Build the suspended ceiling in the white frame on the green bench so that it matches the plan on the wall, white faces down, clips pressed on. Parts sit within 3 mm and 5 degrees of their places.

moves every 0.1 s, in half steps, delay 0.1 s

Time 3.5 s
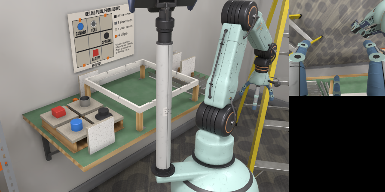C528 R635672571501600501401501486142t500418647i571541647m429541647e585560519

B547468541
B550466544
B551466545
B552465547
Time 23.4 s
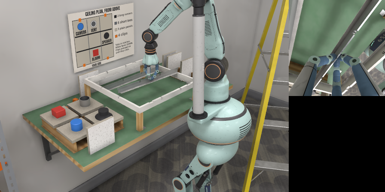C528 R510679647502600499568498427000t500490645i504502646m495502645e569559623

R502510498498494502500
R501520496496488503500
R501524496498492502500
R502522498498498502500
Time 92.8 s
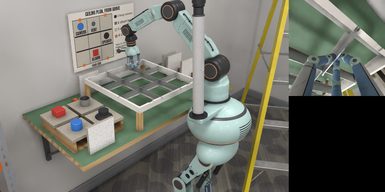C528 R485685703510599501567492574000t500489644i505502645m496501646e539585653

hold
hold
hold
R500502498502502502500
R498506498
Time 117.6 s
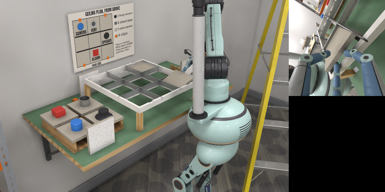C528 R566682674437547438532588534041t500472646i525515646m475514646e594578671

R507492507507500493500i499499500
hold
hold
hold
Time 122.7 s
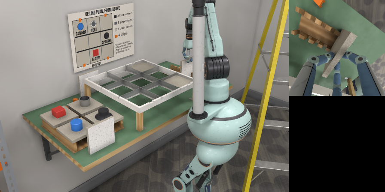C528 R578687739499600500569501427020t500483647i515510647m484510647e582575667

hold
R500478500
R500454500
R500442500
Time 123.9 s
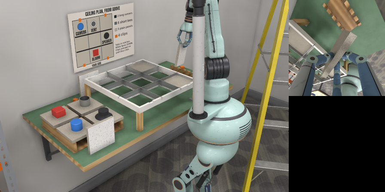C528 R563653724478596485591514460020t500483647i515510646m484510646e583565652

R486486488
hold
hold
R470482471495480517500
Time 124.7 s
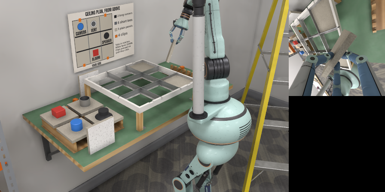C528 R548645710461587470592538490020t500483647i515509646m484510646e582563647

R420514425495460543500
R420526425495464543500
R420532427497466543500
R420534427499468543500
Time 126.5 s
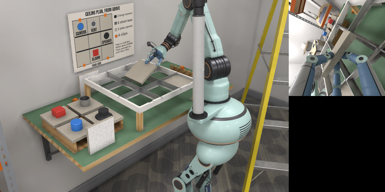C528 R506668670435545439532589531020t500483647i515509646m484509646e567572658

R502544500493500509500
R502550502493500509500
R502542502493500507500
R500534500495500505500
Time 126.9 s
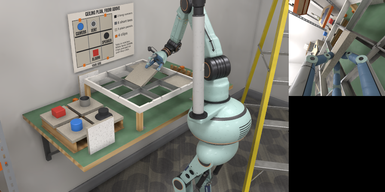C528 R507677670433538436527592527020t500483647i515509646m484509646e565580667

R498526498
R498514498498500502500
R500504500
R502500502500500500500
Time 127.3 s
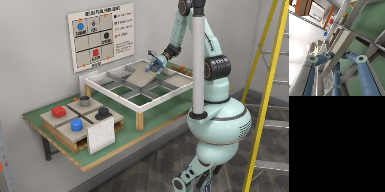C528 R506681670432536436525593525020t500483647i515509646m484509646e563583670

hold
Rt500502500i501500501m500500501
Rt500501500
Rt500499500i501500500m499500500
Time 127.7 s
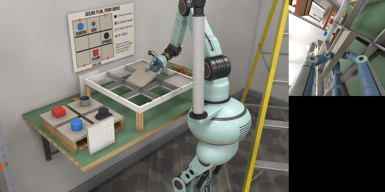C528 R507681670432536436526593526022t500482647i516510646m484510646e564583670

Rt500498499i502501499m498501499
Rt500496499i504502499m496502499
Rt500490499i509504500m491504500
Rt500492500
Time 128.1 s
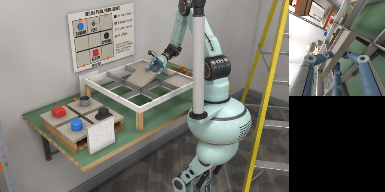C528 R507681670432536436525593526028t500478647i518512646m481512646e564583670

Rt500496500
R503500504
R507502507502500498500
R512504510503500495500
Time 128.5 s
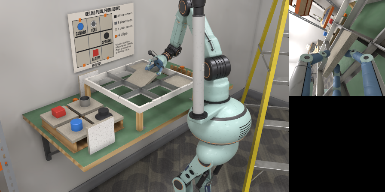C528 R507681671433537436526593526042t500472647i525515646m474515646e564583670

R512504512505500495500
R510502510505500495500
R507502507505500495500
R505500503505500495500
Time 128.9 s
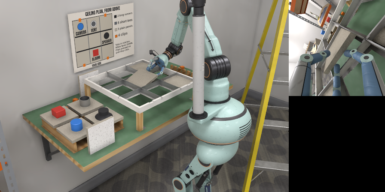C528 R510682673434542437529591529042t500472647i525515646m474515646e565582669

R503500504503500495500
R502500502503500495500
R502500502
R505500503504500497500
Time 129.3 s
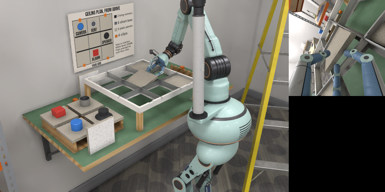C528 R510682674435545438532589531042t500472647i525515646m474515646e566581668

R505500505504500497500
R507496505505500495500i499499500m501499500
R508490509508500490500m502499500
R507490507
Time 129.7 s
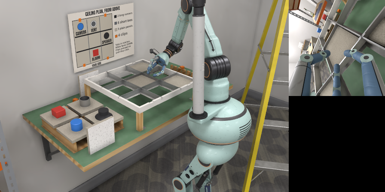C528 R512681675437549440535587534041t500472647i525515646m475515646e566579667

hold
hold
R497480496504498499500
R494460491509494503500
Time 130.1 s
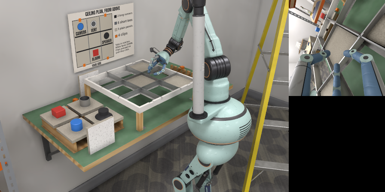C528 R512679676438552441537585537040t500472647i524514646m476514646e567576663

R488458476518486509500
R479466463527478514500
R473474448538470518500
R467482439544462521500
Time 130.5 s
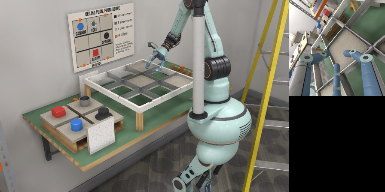C528 R508671668442558443521579558040t500472647i524514646m476514646e568569652

R464486435547458522500
R464490435545456523500
R464494435545454523500
R464496435544452521500
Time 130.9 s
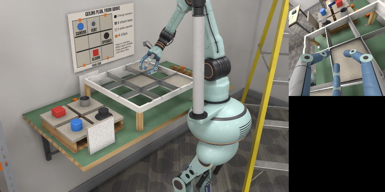C528 R501669654449568447486554583040t500472647i524514646m476514646e567563640

R464496433542450521500
R464496435540450519500
R466496435538450520500
R466498435538448520500
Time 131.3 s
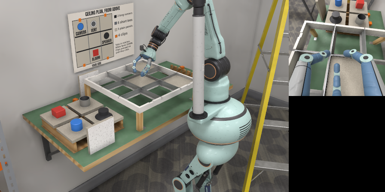C528 R494669641457576451451526583040t500472647i524514646m476514646e568561632

R467498437536446518500
R464500435534444518500
R464500435532444519500
R464500435532442519500
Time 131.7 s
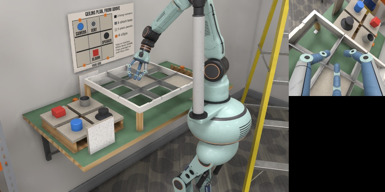C528 R486669625466584457416494555040t500472647i524514646m476514646e567559625

R466500435531442517500
R466502435529440515500
R466504435527440516500
R466504435525440514500
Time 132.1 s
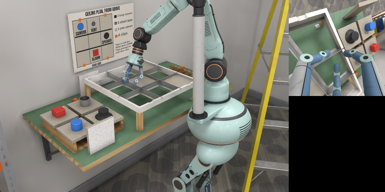C528 R479670610473589463404475509040t500472647i524514646m476514646e562560621

R466502435525440514500
R469504436523438514500
R468504434522436512500
R466506433522438510500
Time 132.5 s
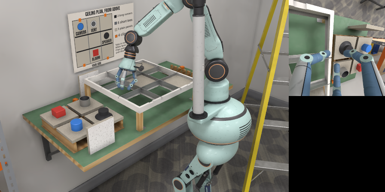C528 R472671596481593469414469459040t500472647i524514646m476514646e555562616

R466504433520438511500
R468504433520436511500
R470504434520436509500
R470504432517436507500
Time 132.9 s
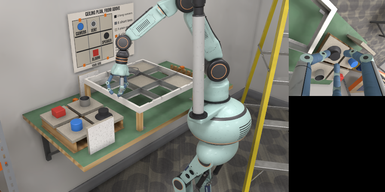C528 R466672583486596476441472424040t500472647i524514646m476514646e549565611

R470504432517436507500
R472504432517436507500
R471504430517434505500
R471504430517434503500
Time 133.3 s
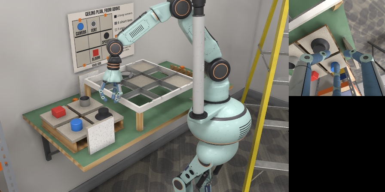C528 R459672566492599485492484402040t500472647i524514646m476514646e538572600

R471506430516434501500
R473506430514434500500
R474508431514436500500
R474510435512440498500
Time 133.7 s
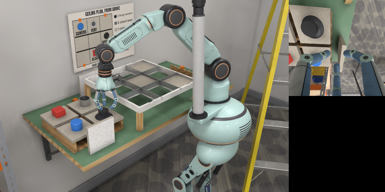C528 R454674551497600494541496409040t500472647i524514646m476514646e529581589

R478516445510450498500
R484522456508460499500
R491526471506474499500
R496528487502486500500
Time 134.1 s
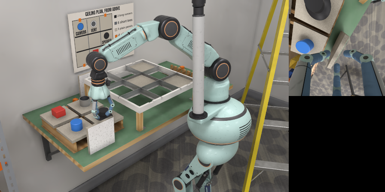C528 R450678542500600501567501425040t500472647i524514646m476514646e524590581

R497518496
R498506500
hold
hold
hold
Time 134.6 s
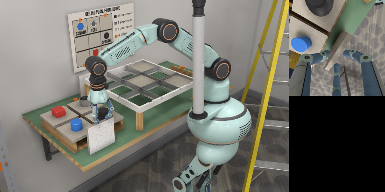C528 R450681541500600500568501427040t500472647i524514646m476514646e523592580

R501494494
R502492487502500500500
R503502491
R501516496
R500528500
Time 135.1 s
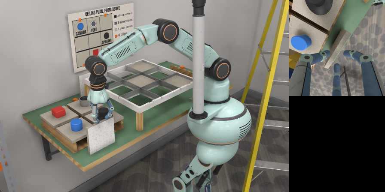C528 R450680539500600501568501427040t500472647i524514646m476514646e523592579

R500534500
R500530502
R498522502
R498514502
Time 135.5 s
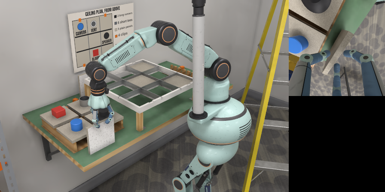C528 R450686540500600501568501427040t500472647i524514646m476514646e522594579

R498508502
hold
hold
hold
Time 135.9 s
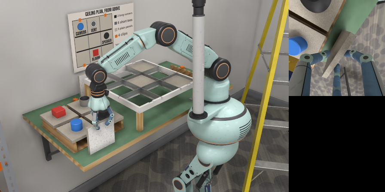C528 R450688540500600501568501427040t500472647i524514646m476514646e521595579

Rt500513500i492495500m507496500
hold
hold
Rt500504499m504498500
Rt500506499i495496500m505496500
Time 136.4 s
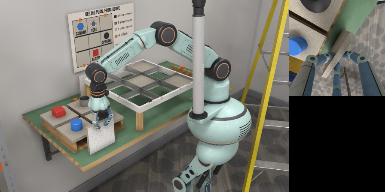C528 R450688540500600501568501427025t500482647i518511647m482512647e521595579

Rt500508497i494495499m507494499
Rt500509497i493494499m507493499
Rt500511495i493492497m507492497
Rt500512494i494492496m506491495
Rt500513493i496492495m503491495
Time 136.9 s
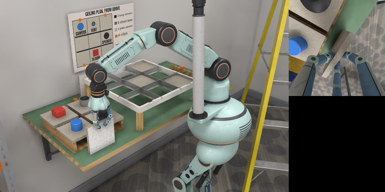C528 R450688540500600501568501427020t500483648i515510648m485510648e521595579

hold
hold
R500474500
R500446500
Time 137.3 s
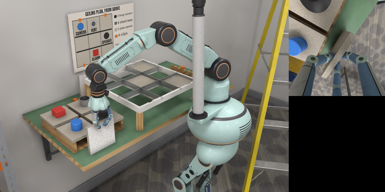C528 R450687540500600501568501427020t500483647i516510646m484510646e522594579

R503428504498508500500
R504424511494520503500
R509430527490538504500
R513442538489552504500
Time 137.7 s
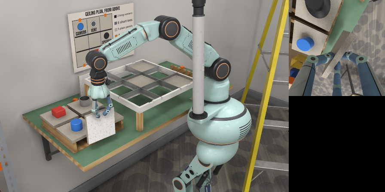C528 R451673542498600498560500420020t500483647i516510646m484510646e525589581

R514450546484564503500
R515458548484568501500
R513462553482570499500
R510470547484562499500
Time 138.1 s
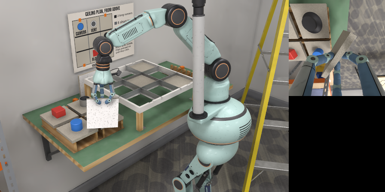C528 R454662553493599487510488401020t500483647i516510646m484510646e535575594

R505482530489540498500
R502494510
hold
hold
